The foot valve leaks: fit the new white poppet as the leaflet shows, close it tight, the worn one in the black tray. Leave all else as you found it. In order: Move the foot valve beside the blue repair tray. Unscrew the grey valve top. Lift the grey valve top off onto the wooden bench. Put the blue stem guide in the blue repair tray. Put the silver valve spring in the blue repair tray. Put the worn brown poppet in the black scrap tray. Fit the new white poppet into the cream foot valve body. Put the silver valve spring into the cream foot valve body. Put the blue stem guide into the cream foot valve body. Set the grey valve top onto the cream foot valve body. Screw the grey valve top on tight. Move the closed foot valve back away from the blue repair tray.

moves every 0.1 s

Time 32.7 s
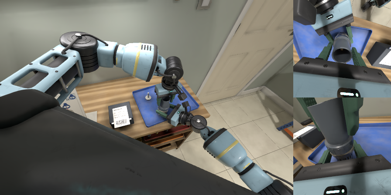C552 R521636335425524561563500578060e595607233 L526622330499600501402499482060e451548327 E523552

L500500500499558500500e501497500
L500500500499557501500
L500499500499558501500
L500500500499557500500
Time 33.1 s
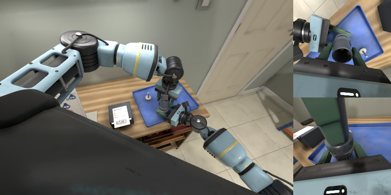C552 R520636335425524561563500578060e595607233 L526622330499600500422499563060e451547327 E523552

L500500500499556500500
L500500500499546500500
L500500500500534500478
L500500500500519500500
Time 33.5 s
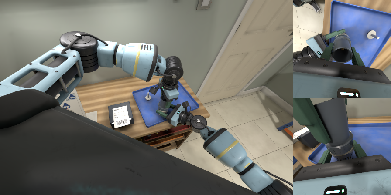C552 R521636335425524561563500578060e595607233 L526622330499600501473499596049e451547327 E523552

hold
hold
hold
hold
L500500500500485500500e501496500
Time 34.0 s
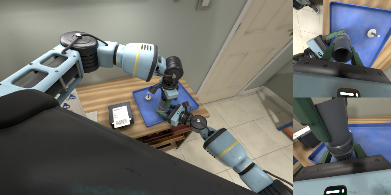C552 R521636335425524561563500578060e595607233 L526622330499600500475499597048e451548327 E523552

L500500500500468500500
L500499500501455500500
L500500500501447500500
L500500500501443500500
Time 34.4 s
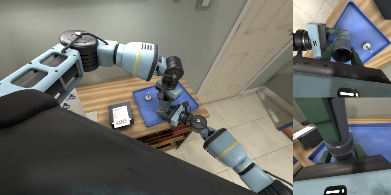C552 R520636335424524561563500578060e595607233 L526622330499600501424499564048e451547327 E523552

L500500500501442500500
L500500500501443499500
L500500500501443499500e500498500
L500499500500442499500
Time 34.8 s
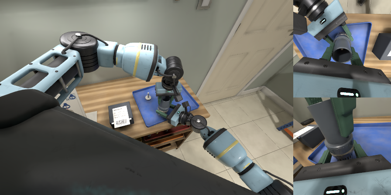C552 R521636335425524561563500578060e595607233 L526622330499600501401499484048e451547327 E523552

L500499500500442500500
L500500499501442500500
L500500499501442500500
L500500499501442499500
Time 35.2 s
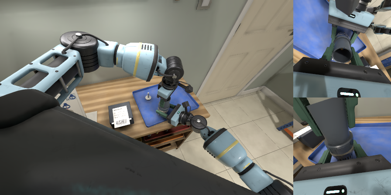C552 R521636335424524561563500578060e595607233 L526622330499600501448500414048e451547327 E523552

L500499500501443499500e500498500
L500500500500443499500
L500500500500442499500
L500500500501442499500
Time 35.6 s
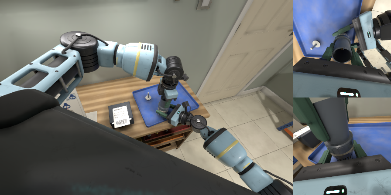C552 R521636335425525561563500578060e595607233 L526622330499600501531501405048e451547327 E523552

L500499500501442500500
L500500499501443500500
L500500499501442499500e500498501
L500500500501442499500
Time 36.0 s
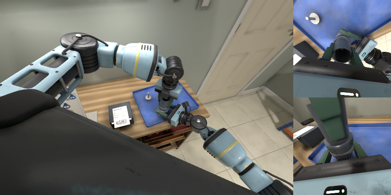C552 R520636335425524561563500578060e595607233 L526621330499600501592501461048e451547327 E523552

L500499500501442499500
L500499500501442500500
L500500500501442500500
L500500500501443499500
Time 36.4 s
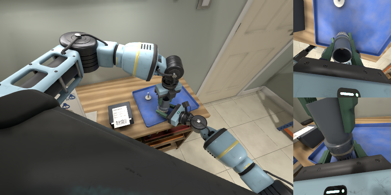C552 R520635335425524561563500578060e595607233 L526621330499600501590501544048e451548327 E523552

L500500500501444499500e500499500
L500500500501454500500
L500500500500466500512
L500500500500481500500
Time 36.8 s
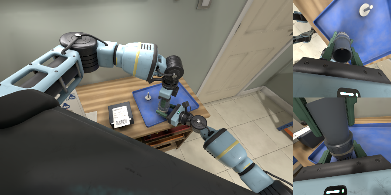C552 R520636335424524561563500578060e595607233 L526621330499600500541500591048e450548327 E523552

hold
hold
L500500500500503500500
L500500500500516500500
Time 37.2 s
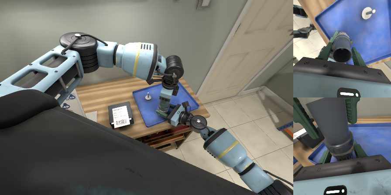C552 R520635335425524561563500578060e595607233 L526621330499600500537500593060e451548327 E523552

L500500500500531500500
L500500500499544500500
L500500500499553500500
L500500500499556500500e501497500
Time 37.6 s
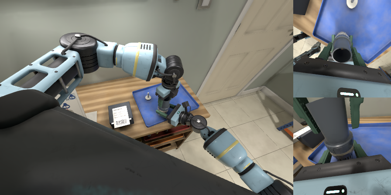C552 R520636335425524561563500578060e595607233 L526621330499600500583500555060e450548327 E523552

L500500499499558500500
L500500500499558500500
L500500500500557501500
L500500500500558500500
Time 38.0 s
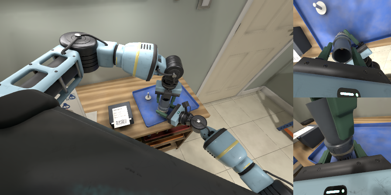C552 R520636335425524561563500578060e595607233 L526621330499600500596501473060e451548327 E523552

L500500500499558500500e500497500
L499500500499557500500
L500500500499558500500
L500500500499557500500
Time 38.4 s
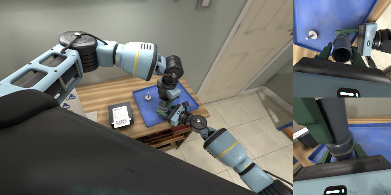C552 R520636335425524561563500578060e595607233 L526621330499600500542500409060e451547327 E523552

L500500500499557500500
L500500500500558500500e501497500
L500500500500558501500
L500499500499558501500
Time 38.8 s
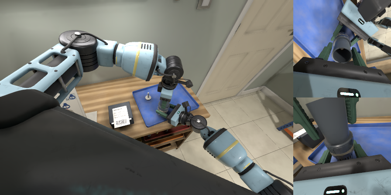C552 R521636335425524561563500578060e595607233 L526621330499600501459500409060e451547327 E523552

L500500500499558500500
L500500500499557500500
L500500500499557500500
L500500500499558500500e501497500
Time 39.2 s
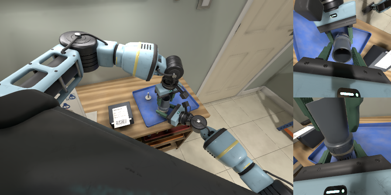C552 R520636335425524561563500578060e595607233 L526621330499600500404500471060e451547327 E523552

L500500500499558501500
L500499500499558501500
L500500500499557500500
L500500500499557500500
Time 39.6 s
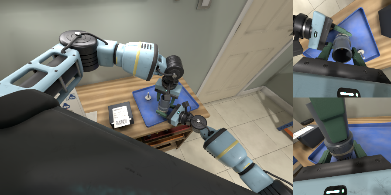C552 R520636335425524561563500578060e595607233 L526621330499600500416499554060e451547327 E523552

L500500500499556500500
L500500500500547500500e501497500
L500500500500534500478
L500500500500518500500
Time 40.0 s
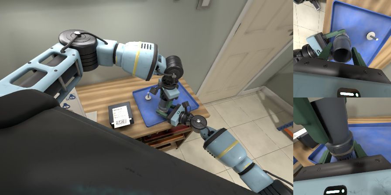C552 R521636335425524561563500578060e595607233 L526621330499600501469499595058e451546327 E523552

L500500500500506500500
L500500500
hold
hold
L500500500500486500500
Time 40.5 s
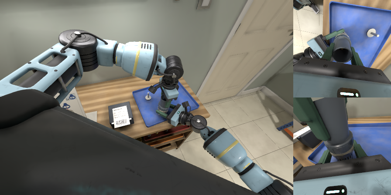C552 R520636335425524561563500578060e595607233 L526621330499600501475499597048e451546327 E523552

L500500500500470500500
L500500500500457500500
L500500500501449500500
L500500500501445500500
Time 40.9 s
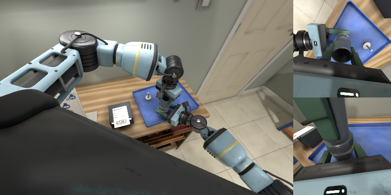C552 R521636335425524561563500578060e595607233 L526621330499600501425499567048e451547327 E523552

L500500500501444500500e501498500
L500500500500445500500
L500500499500445500500
L500500499501444499500
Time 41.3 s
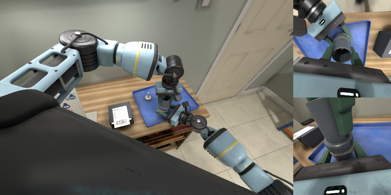C552 R520636335424525561563501578060e595607233 L526621330499600501401499490048e451547327 E523552

L500500499501444499500
L500500500500444499500
L500500500500445500500e501498500
L500500500500445500500
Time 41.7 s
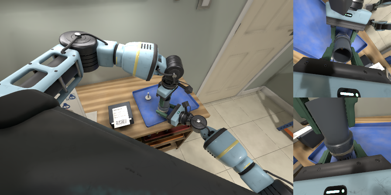C552 R521636335425525561563500578060e595607233 L526621330499600501440500420048e451547327 E523552

L500500499501444499500
L500500499501444499500
L500500500500444499500
L500500500500444499500
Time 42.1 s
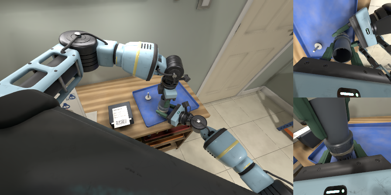C552 R520636335425525561563500578060e595607233 L526621330499600501509501400048e451547327 E523552

L501500500501444499500e500498500
L500500499501445500500
L500500500501445500500
L500500500501444499500
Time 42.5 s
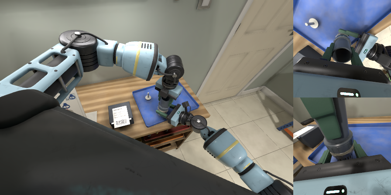C552 R520636335425524561563500578060e595607233 L526621330499600501585501448048e451547327 E523552

L500500500501445499500
L500500500501445499500
L500500500501446500500
L500500500501456500500e501498500
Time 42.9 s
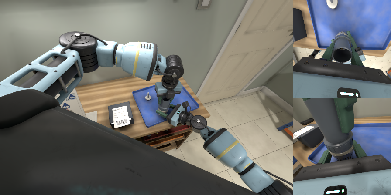C552 R520636335425524561563500578060e595607233 L526620330499600501596501526048e451548327 E523552

L500500500500468500500
L500498500500482500500
L500496500
L500496500
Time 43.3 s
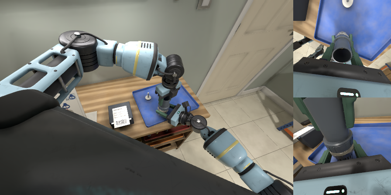C552 R520635335425524561563500578060e595607233 L526620330499600500584501554048e451547327 E523552

hold
hold
L500491500
L500482500
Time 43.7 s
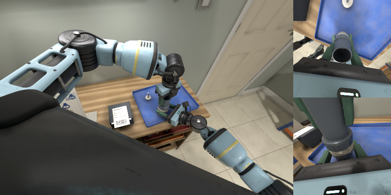C552 R520635335425525561563500578060e595607233 L526618330499600500584501554048e450546327 E523552

L500472500
L497468501500503500500
L482475508500513500500
L466487515499525500500
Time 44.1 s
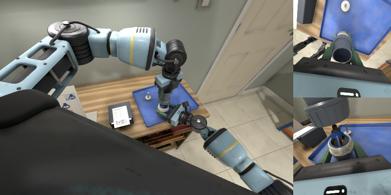C552 R520635335425524561563500578060e595607233 L523606331499600501588501547048e446540327 E523552

L455497520499531500500
L453502521499533500500e457499498
L454506520499533500500e459500496
L454507521500533500500
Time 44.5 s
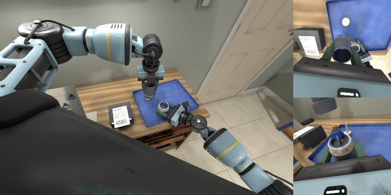C552 R521635335425524561563500578060e595607233 L503607340499600500600501501048e428540327 E523552

L454508521500533500500
L454508521499533500500
L455508521499533501500
L454508521500533500500
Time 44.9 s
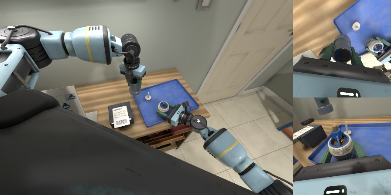C552 R520635335425524561563500578060e595607233 L483610350499600500588501453048e412542323 E523552

L454509521500533500500e470502488
L456512519500532500500e474502488
L466523516500525500500
L477535511500517500500
